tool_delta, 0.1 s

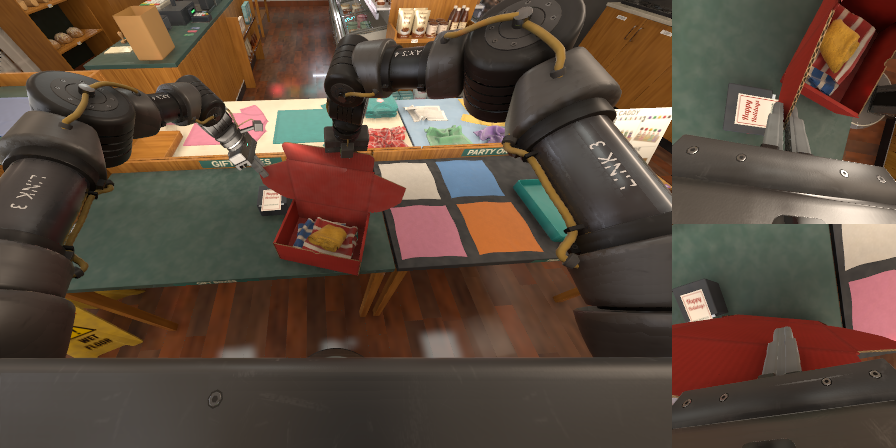R 24 433 541, -2 95 31, 100 0 7, 0. L -238 508 575, 42 91 2, 6 0 -100, 5. Base. Head 0 54. Camera 1563, 0 81 58, 100 0 0

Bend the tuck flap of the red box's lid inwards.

R520501481501501500500 L500501500500500500501 B500500500 E500500
